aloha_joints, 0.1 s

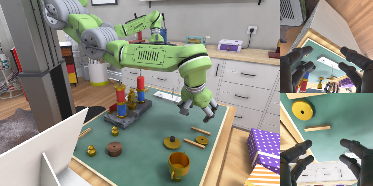R joints 30 22 26 45 63 -106 -136, 608 -358 88, 31 38 -87, -77 64 1, 54, tips 18 -35 147, 18 35 147, -18 35 146, -18 -35 147. L joints 8 -10 56 63 81 -140 -122, 504 148 158, 3 -43 -90, 100 7 0, 54, tips 18 35 147, 18 -35 146, -18 -35 147, -18 34 147. Torso joints 828. Base. Camera 393 -868 424, 0 90 -45, 100 -1 -1
[0.143, -0.170, 0.971, 1.104, 1.410, -2.438, -2.126, 0.43, 0.018, 0.035, 0.147, 0.018, -0.035, 0.146, -0.018, -0.035, 0.147, -0.018, 0.034, 0.147, 0.519, 0.376, 0.450, 0.782, 1.092, -1.848, -2.378, 0.43, 0.018, -0.035, 0.147, 0.018, 0.035, 0.147, -0.018, 0.035, 0.146, -0.018, -0.035, 0.147, 0.828, 0.000, 0.000, 0.000]

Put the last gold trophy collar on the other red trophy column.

[0.143, -0.170, 0.971, 1.103, 1.411, -2.439, -2.125, 0.43, 0.018, 0.035, 0.147, 0.018, -0.036, 0.146, -0.018, -0.035, 0.147, -0.018, 0.035, 0.147, 0.584, 0.476, 0.348, 0.708, 1.047, -1.698, -2.439, 0.43, 0.018, -0.036, 0.147, 0.018, 0.035, 0.147, -0.018, 0.036, 0.146, -0.018, -0.036, 0.147, 0.828, 0.000, 0.000, 0.001]
